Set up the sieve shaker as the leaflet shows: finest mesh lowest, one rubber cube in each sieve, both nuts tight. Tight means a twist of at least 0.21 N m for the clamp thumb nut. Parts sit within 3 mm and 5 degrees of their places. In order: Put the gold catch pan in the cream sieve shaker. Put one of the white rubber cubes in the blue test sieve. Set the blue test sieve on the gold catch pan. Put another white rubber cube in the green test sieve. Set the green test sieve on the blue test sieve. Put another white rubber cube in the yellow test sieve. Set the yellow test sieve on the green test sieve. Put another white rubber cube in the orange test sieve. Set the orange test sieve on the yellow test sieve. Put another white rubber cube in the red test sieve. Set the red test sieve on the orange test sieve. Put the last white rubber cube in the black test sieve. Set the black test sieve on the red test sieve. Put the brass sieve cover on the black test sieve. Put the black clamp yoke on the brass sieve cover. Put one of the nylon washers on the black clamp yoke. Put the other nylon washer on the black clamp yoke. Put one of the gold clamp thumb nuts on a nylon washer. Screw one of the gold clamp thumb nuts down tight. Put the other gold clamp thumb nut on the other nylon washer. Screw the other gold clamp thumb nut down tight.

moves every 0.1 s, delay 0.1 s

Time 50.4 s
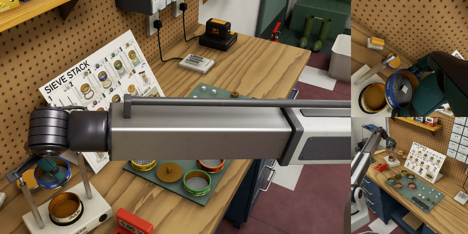C540 R431652380510599510430500571073t516502622i524590623m506589623r493529564l483531556e472604360

R500540501t500521499i499489501m501492500
R501528501
R501515501
hold
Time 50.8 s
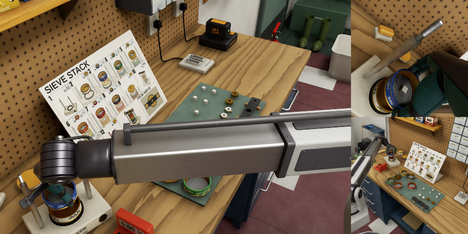C540 R431670380510599510430500571073t515502622i524590623m506589623r493529564l483531556e473621360

hold
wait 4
R501499502
hold
hold
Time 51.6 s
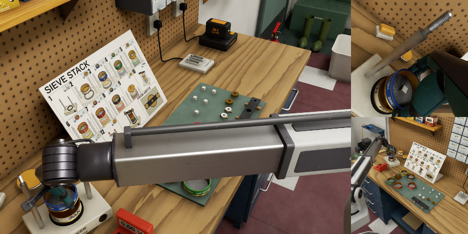C540 R431671380510599510430500571073t515502622i524590623m506589623r493529564l483531556e473621360

hold
R500506500
R500512500500499501500
R500512501
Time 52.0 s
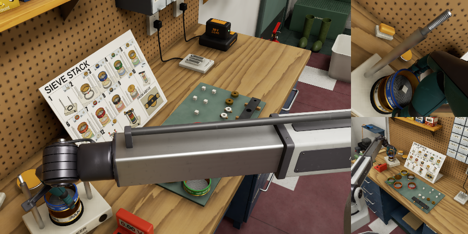C540 R431671380510599509430500571073t515502622i524590623m506589623r493529564l483531556e473621360

R500509501
R500507501
R500506501
hold
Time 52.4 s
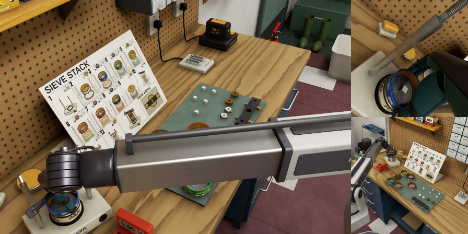C540 R431676380509599510429500571073t515502622i524590623m506589623r493529564l483531556e473626360

R500501501
Rt502521499
hold
Rt502516500i499492501m500493500
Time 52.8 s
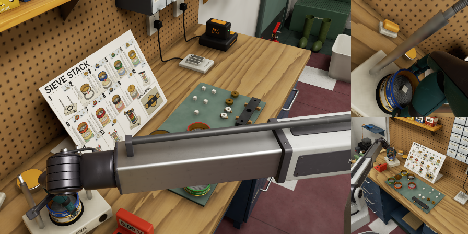C540 R431677380509599510429500571074t515502622i524591622m506590623r493529564l483531556e473626360

Rt500505500i500497500m500498500r500500499
Rt500499500i500501500m500501500r500500501
Rr499500500
Rt500499500m500501500r500500499
Rt500499500i499500500m500501500r500500499
Rt500497500i500502500m500503500
Rt500493500i500507498m500507500r500500503l500499503
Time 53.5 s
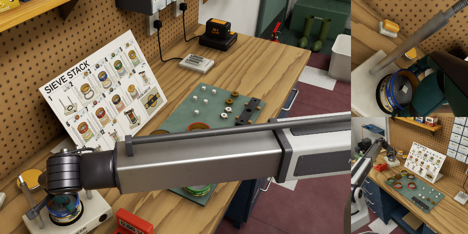C540 R431677380509599510429500571077t515500622i524593622m506592623r493529564l483531556e473626360

Ri500508498m500507500r499501507l499500505
Rt500497500i500504499r499501505l499501510
R500498501t500499500i500502500m500504500r499500503l500501509
R500492501t500499500i500502500m500504500r499502507l500501507
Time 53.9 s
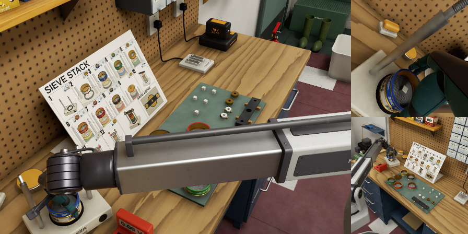C540 R431677380509599510429500571090t515494622i524600620m506599623r492530571l482531563e473626360

R500484501l500501506
R500477502r500501503l500501503
R500473502r500500502l500501502
R500475501r500500501
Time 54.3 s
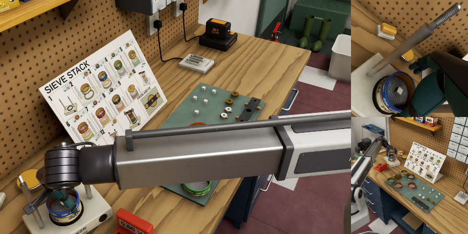C540 R431671380509599510429500571093t515493622i524601620m506602623r491531577l482532569e473621360

R500481501l501501501
R500490501
hold
Rl500500501
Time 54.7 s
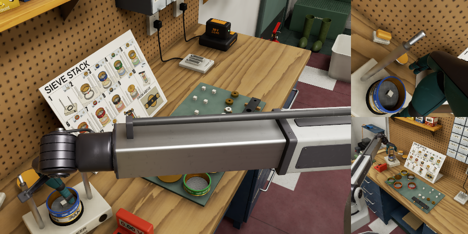C540 R431663380509599510429500571093t515493622i524601620m506602623r491531578l481532570e473614360

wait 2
R500499501i499500500m500495500
Rt500499500i496501500m499475498
Rt500498500i493502499m499449484
Rt500497500i493502499m500444468
Rm500463469
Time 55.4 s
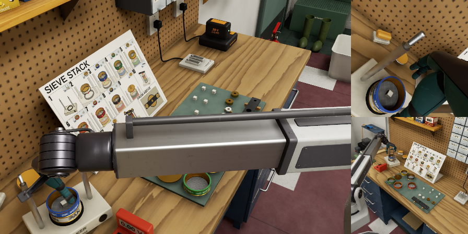C540 R431663380509599510429500571077t514491622i519603619m506565616r491531578l481532570e473614360

Rm501483479
hold
Rm501497495
R500498501t501502500i500499501m500498497
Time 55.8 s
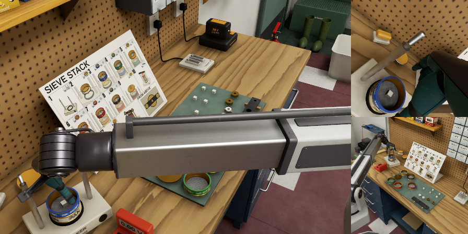C540 R431663380509599510429500571066t514490622i516603619m506538589r491531578l481532570e473614360

R500488501t501506500i500495502
R500475501t501509500i500492502
R500460501t500510500i500491503
R500451502t499510500i499490502
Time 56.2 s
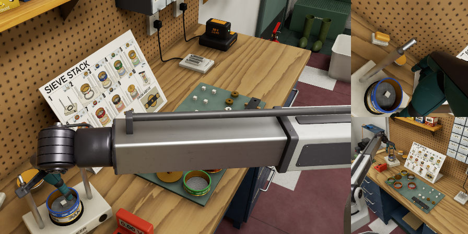C540 R431656380509599510429500571055t516497622i516597620m506536587r491531578l481532570e473606360

R501445503t499511500
R504448507t500511499i500492501
R515461519500499499500t500509500i500492501
R526478532500498499500t500507500i500490501
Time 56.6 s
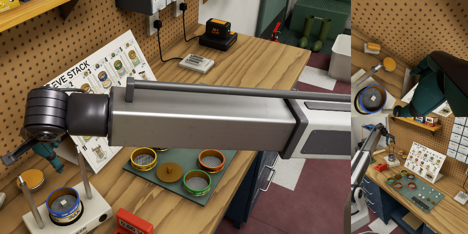C540 R432635381509599510429500571037t515510622i515587622m506536587r491531578l481532570e475588363

R533493540500497500500t500505500i500489500
R535501543500497500500t500504500i500489500
R535508544500497500500t500504500i500489500
R534512543500497500500t500506500i500496500
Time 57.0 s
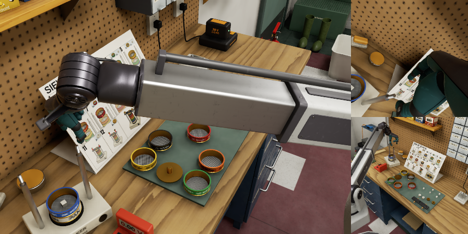C540 R444632395509599510427500568025t515516622i515576623m506536587r491531578l481532570e487587374

R534516542500498499500t500507500i500497500
R534519541500498499500t500507500i500497500
R533521541501498500500t500503500
R533522541500497500500t500504500
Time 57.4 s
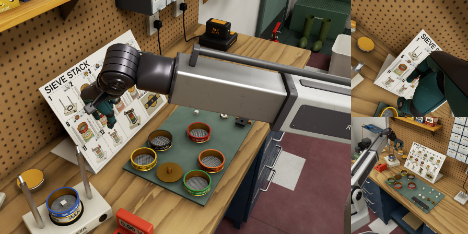C540 R458638412509599510424500565015t515523622i515570623m506536587r491531578l481532570e502593390

R533523541500497499500t500504499i500496499r500500499l501500500
R533522540500497499500t501510497i501490498m500499497r500499497l501500498
R532522540500498500500t500502500i500501500m500501500r500500499l501500500
R533522540500498500500t500504499i500497500m500500499
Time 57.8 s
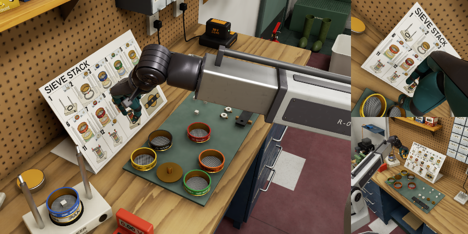C540 R474649431509599511421500561004t515530621i516562622m506536585r491531577l482532569e520604407

R533521540500498500500t501508498i501493499m500499497r500499496l501500498
R533522540500498500500t501515495i502484496m501498496l502499496
R533522540500497500500t499495502i499506501m500500502r500500501l500500502
R533522540501497499500t499490503l500501502
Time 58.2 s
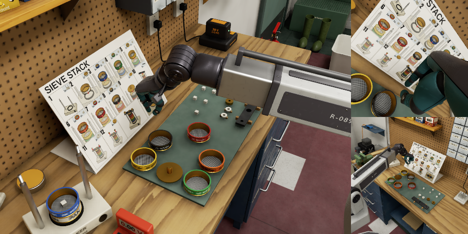C540 R486657445508599511419500559000t516537619i517555621m506535583r492530575l482532567e530609418

R533522540501498499500l500501502
R533523541500498500500m500501501l500501502
R533523540500497500500i500502500
R533523540500497500500
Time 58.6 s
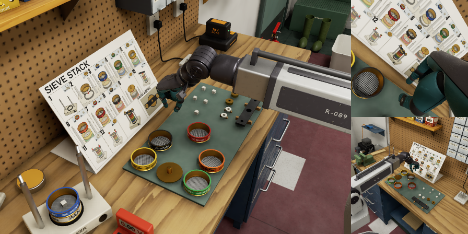C540 R502668464508599511417500555009t515528622i515567623m506536587r491531578l482532570e546619435

R532522540500498500500
R532523540500498500500
R532522539500498500500
R530521536501498500500
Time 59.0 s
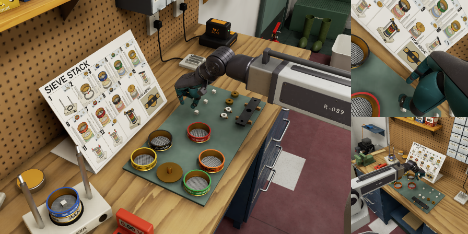C540 R514676478507599511415500552010t515527622i515568623m506536587r491531578l482532571e555625445

R523518528501498499500
R515514519
R508507510
R503502504500500500500
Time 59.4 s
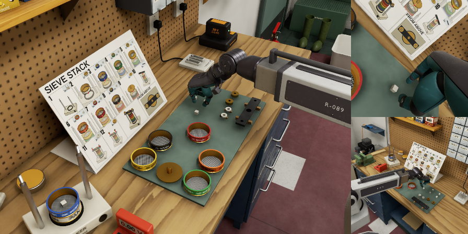C540 R524684490507599512413500550010t515527622i515568623m506536587r491531578l482532571e563631455

R500500501
hold
hold
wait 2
R499501500
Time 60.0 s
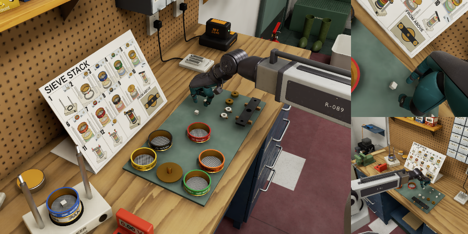C540 R525684490507599512413500550010t515527622i515568623m506536587r491531578l482532571e564632456

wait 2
R500500501
hold
R497505500
R492514499500502500500
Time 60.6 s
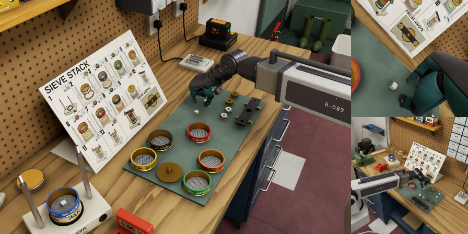C540 R524685490507599512413500550010t515527622i515568623m506536587r491531578l482532571e563633455

R491520498
R493521499
R497516500
hold
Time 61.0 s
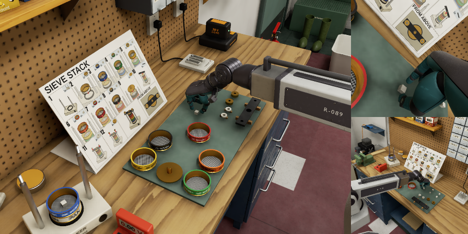C540 R522693490508599512414500552010t515527622i515568623m506536587r491531578l482532571e560639455

R500502500
hold
Rt500504500i500496499
Rt500506500i501494499
Ri500496500
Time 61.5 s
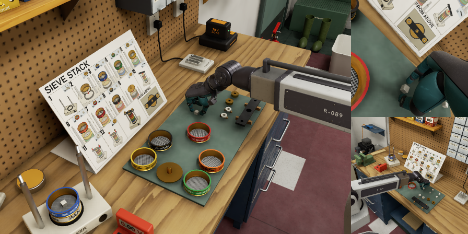C540 R522693489508599512414500552009t515528622i515567623m506536587r491531578l482532571e561639455

Rt500505500i500497500
Rt500504500i500496500
Rt500505499i500499500m500500499r500500499l501500500
Rt499500500m500500501
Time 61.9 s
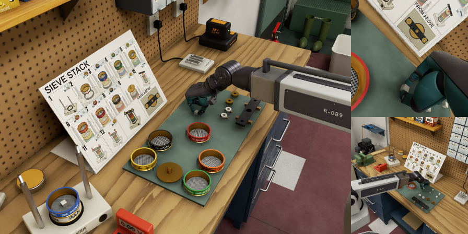C540 R522693489508599512414500552000t515534622i516561622m506536587r491531578l482532571e561639455

Rt500503499i500496499m500499500
Rt501506498i501491498m500499497r500499496l501499497
Rt502508497i502490498m500498496l501499496
Rt501509497m500498496r500499496l502499496
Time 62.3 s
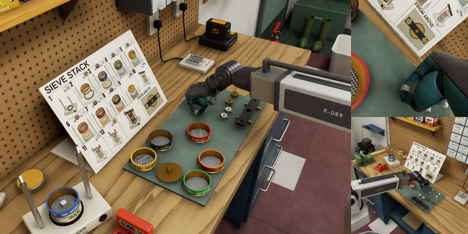C540 R522693489508599512414500552000t515535622i516560622m506536585r492531577l482532569e561639455

Rt501510497i501491498m500498496r500499496l502500496
Ri501492498m500498496r500499496l502500496
Rt501509497i500493498m501499496r500499496l501499496
Rt501508498i501495499m501499496r500499496l500499496
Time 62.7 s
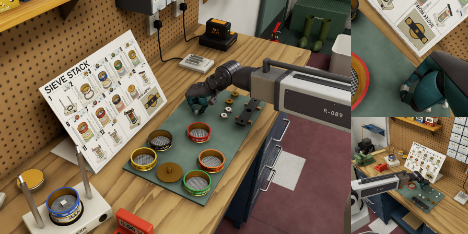C540 R522693489508599512414500552000t515535622i516558622m506533580r492530572l484531563e561639455

R500494501t501505498i500497499m500499496r500499496l500500498
R500483501t501504499i500498500m500500498r500500497l500501501
R496476493500503500500i500499500m500501501r500501499l500501503
R491475480500508500500t501506498i500496499r500501501l500501504
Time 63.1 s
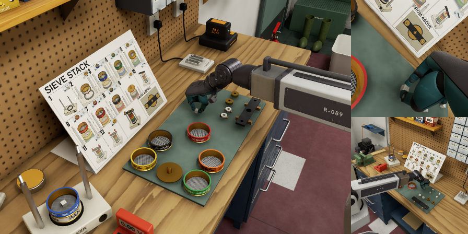C540 R522690489507599512414500552000t515535622i516559622m507532576r492529569l483531560e561637455

R486479467500512500500t501509497i501493498m500501500r500500499l500500502
R483486458500515500500t501510497i501491498m500500497r500500496l500500499
R483491453500517500500m500499496r500499496l501500497
R486494451499517500500m500499496r500499496l501500497
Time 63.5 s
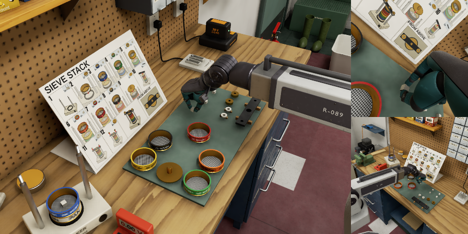C540 R516681474509599511426500567000t515536622i516560622m507533576r492529569l483531561e553629436

R491497450499518500500m500499496r500500496l501500497
R495499450500518500500t501508497i501494498m500500497
R497499449500518500500t501506498i500496499m500501500l501500501
R498500448499519500500t501505498i500496499m500501503r499500501l500500503
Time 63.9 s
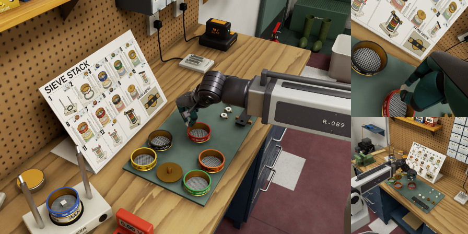C540 R512680453511599508445499584000t515536622i516560622m507532572r492529565l483531558e547628415

R499500449499519500500t501508497i501492498
R500500450499519499500i501490498m500500501r499500499l501500501
R502502449499518499500t501509497m500499498r500500497l501500499
R506504450499518499500m500499497
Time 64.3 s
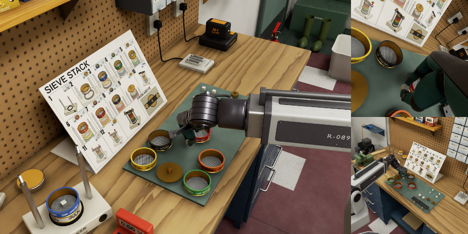C540 R512679433512599505467499594000t515536622i516560622m507533574r492529567l483531560e542628400

R512506452498517500500m500500497r500500497l501500499
R516508456498516500500t501508497i501493498m500500498
R517509464498513499500t501507498i501494499m500500501l501500501
R513510474499510499500t501506498i500495499m500500502r500501500l501500502
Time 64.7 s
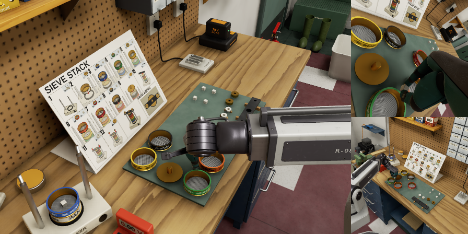C540 R516681413512599502491499600000t515536622i516559622m507533571r492529565l483531557e541630383

R508509485499506499500t501509497i501492498
Ri501491498m499500500r499501498l500500501
Rm500500499r499500497
R499500502498500499500m500500498l500500499
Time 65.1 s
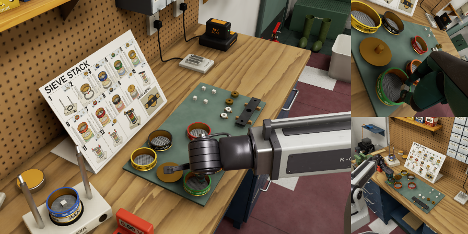C540 R520685405513599501501499600000t515536622i516559622m507533573r492530566l483531558e542632377

Rt502508497i501493498l501500500
Rt502507498i501495499m500500501r500500499l501500501
R498503503500499500500t501506498m500500503r500500501l501500503
R495508505500496500500
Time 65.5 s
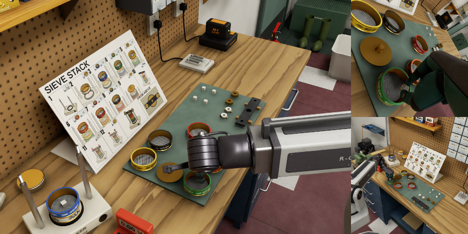C540 R520685405514599499501501600000t516536622i516560622m507533572r492529565l483531557e541632378

R493512507500495499500m500500503r500500501l501500503
R494513506
R496513504500499500500
R499513502r499500500l501501502
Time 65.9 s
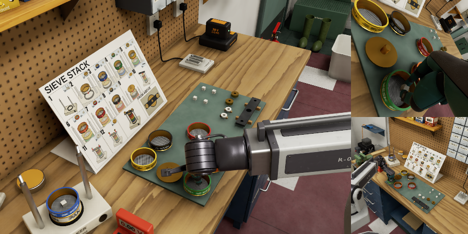C540 R517689407515599500496500600000t516536622i516559622m507533575r492529567l483530560e539636379

R500510501
R500505501
Rt500503499i500497499r500500499l501500500
Rt500499500i500499500l500500499
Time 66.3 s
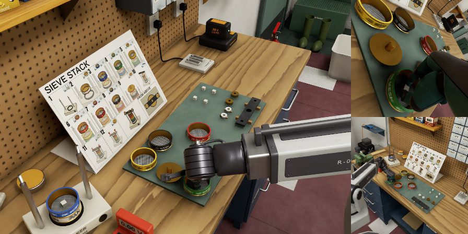C540 R517693407514599500496500600000t516536622i516559622m507533575r492529568l483531561e539638379

Ri500501500
hold
Rt500499500i500501500
Ri500501500
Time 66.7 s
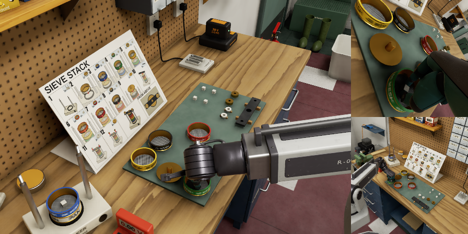C540 R517693407514599500496500600000t515534622i516561622m507533575r492529567l482531559e539638379

Rt500496500i499504501
Rt500497500
Rt500498500m500501504r500500503l500500502
Ri500501500m500502507l500501507
R500495501t500498500i500502500m500502507l500501507
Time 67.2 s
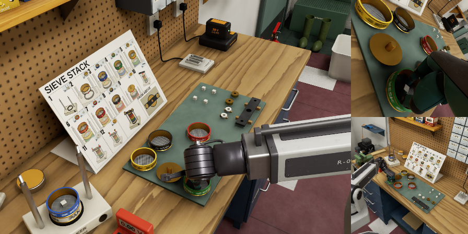C540 R517693407514599500496500600003t515531622i515564623m507533576r492529568l482531560e539639379

R499485501t500494500i500506501m499502507r500501503
R499479501t500493500m499502505r500501503
R499479501t500495500r499501503l500501502
R499484501r499501503l500501502
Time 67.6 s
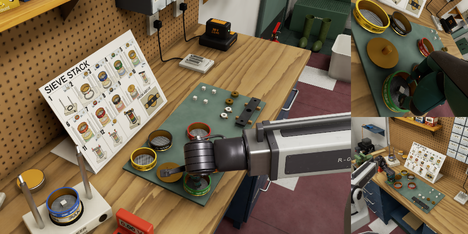C540 R517688407514599500496500600011t515526622i516569623m506535585r492530573l482532566e539634379

R500492501r499501503l500501502
Rr500501503
Rl501500501
Rm500500501l501500501
Rt500499500i500502500
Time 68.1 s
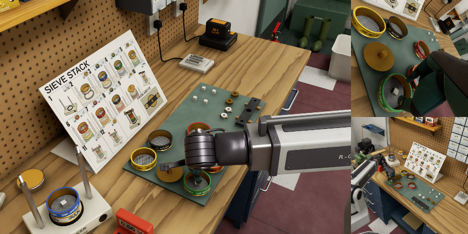C540 R517684407514599500496500600015t515524622i516571623m506536586r491532578l482532569e539631379

Rt500492501i501510500m500505507
Rt500480502i503521499m499524528
Rt500472500i505528496m499545534l500500501
Rt500474499i506523496m501554527
Ri506513497m502546511
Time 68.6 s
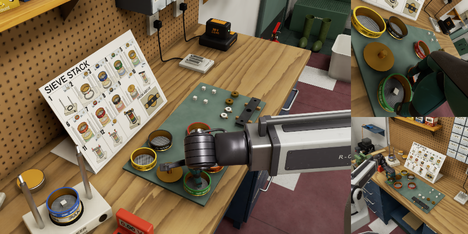C540 R517684407514599500496500600065t515502624i519595621m505567618r491532578l482532569e539631379

Rm501528502l500500501
Rm500513499
Ri500501500m500505499
R499501502500498498500t500503500i500497501m500497500
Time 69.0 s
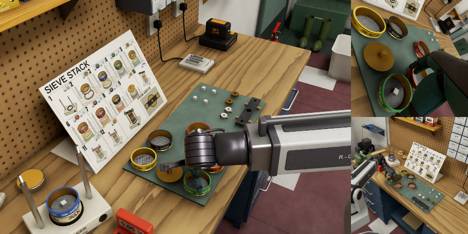C540 R517684407514599500496500600093t515491622i524603619m506603623r491532578l482532570e539631379

R498501502501497493500t500502500i500499500m500499500
R498505501501496491500t500508501i500496501m500496500r500499498l501500499
R499510500501497492500t500501500i500498501m500499500r500499500l500500501
R500515501500498495500t500501500i500501500
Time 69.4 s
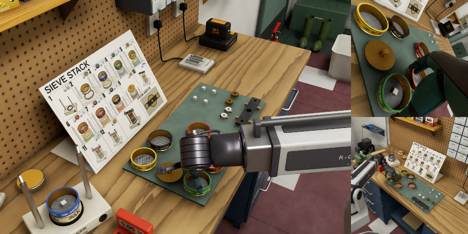C540 R517685407523597502491500600091t515495623i524600620m506602623r491531578l482532569e535633378

R500519501500499498500t500507501i500499501m500496501r500500498l501500499
R500516502t500500499i500501500m500499500r500501500l501500501
R499508501t500500499i500499500
Rt500506500i500496501m500496500r500499498l500500499
